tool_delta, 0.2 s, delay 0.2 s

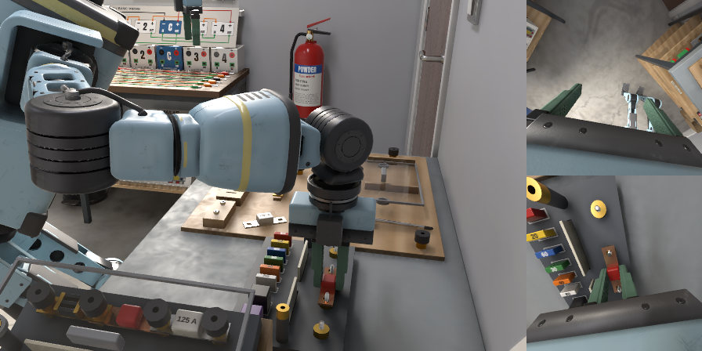R 93 413 604, 0 100 -1, 97 -1 -22, 20. L -209 209 1530, 0 100 0, 32 0 -95, 110. Base. Camera 1255, 0 39 92, 100 0 0

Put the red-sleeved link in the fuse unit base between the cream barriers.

R499501501500500500510
